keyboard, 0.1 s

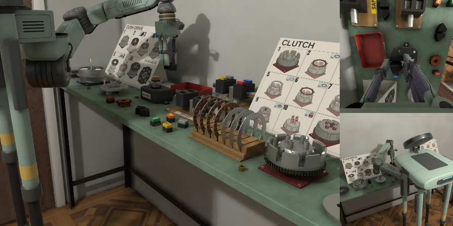R 1 197 1259, 6 99 -8, -78 0 -63, 33. Base. Camera 356, 0 31 95, 100 -1 0

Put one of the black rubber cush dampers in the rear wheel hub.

> a20 w19 x32
